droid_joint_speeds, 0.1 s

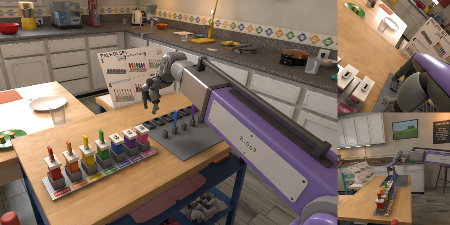R joints 9 100 101 7 -63 -11, 728 -67 174, 0 0 -100, 100 2 0, 17, tips 15 22 122, 15 73 123, 6 36 87, -9 32 79, -18 32 70. Torso joints 636. Base. Camera 39 409 589, 68 -57 -46, -62 -78 4

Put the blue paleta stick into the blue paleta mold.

[0.40, -0.05, 0.055, 0.26, -0.02, -0.44, 0.81, 0.000, 0.000, 0.000, 0.000, 0.000, 0.000, 0.000, 0.000, 0.000, 0.000, 0.000, 0.000, 0.000, 0.000, 0.000, 0.000, 0.000, 0.000, 0.00]
